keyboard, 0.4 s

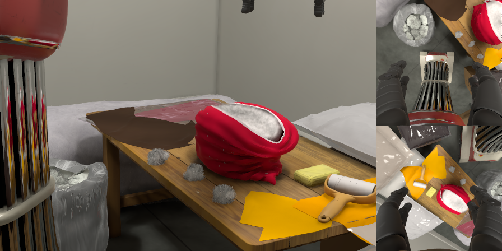R 187 106 1157, 0 100 0, -95 0 32, 123, tips 18 -70 147, 18 69 147, -18 69 147, -18 -69 147. L -240 80 1350, 0 100 0, 95 0 -30, 126, tips 18 74 147, 18 -74 147, -18 -74 147, -18 74 147. Camera 522, 0 29 96, 100 -2 0

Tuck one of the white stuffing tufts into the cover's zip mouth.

R> a24 f68 w1 e9 x28 thumb 0 9 0 index 0 -14 0 middle 0 -14 0 ring 0 14 0 L> a55 f1 w17
